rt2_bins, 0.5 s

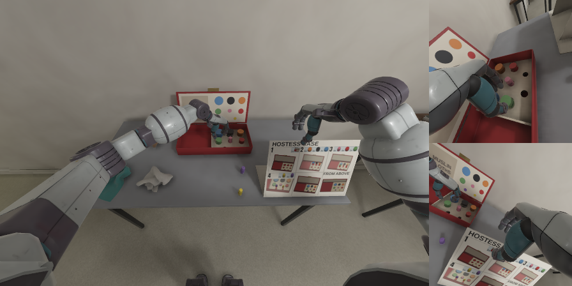R 541 -346 333, 3 0 -100, 100 -6 3, 59, tips 21 18 153, 30 98 155, 5 98 155. L 770 -31 100, 0 0 -100, -56 83 0, 43, tips 21 -27 153, 30 -89 154, 6 -90 154. Base. Head 0 48. Camera 128 0 732, 67 0 -74, 0 -100 0

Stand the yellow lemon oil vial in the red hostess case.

0 128 128 128 128 128 128 127 128 128 128 128 128 128 128 128 128 77 112 139 128 129 137 160 128 128 128 128 128 128 128 128 128 128 128 128 128 128
